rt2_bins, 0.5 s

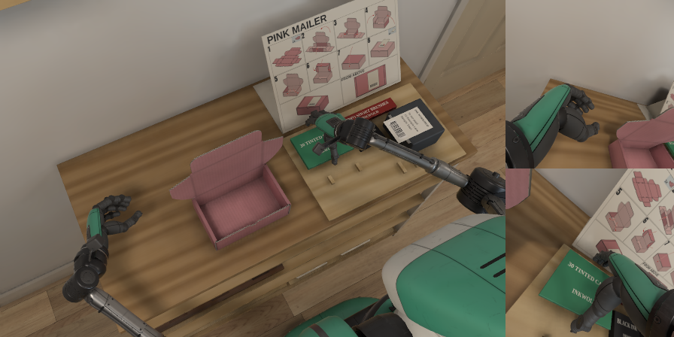R 589 -127 831, 0 0 -100, 100 -1 0, 96, tips 15 -24 117, 21 117 117, 4 118 118, -13 119 114, -28 115 94. L 578 418 970, 23 -83 -50, -96 -27 0, 28, tips 15 -25 124, 21 -68 125, 4 -69 125, -12 -69 122, -27 -71 109. Base. Camera 90 361 2004, 39 -21 -90, -45 -89 1

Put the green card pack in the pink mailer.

0 128 128 126 128 128 128 0 128 137 133 128 120 133 128 120 133 128 119 133 128 120 134 128 128 128 128 128 128 181 128 128 128 128 128 128 128 128 128 128 128 128 128 128 128 128 128 128
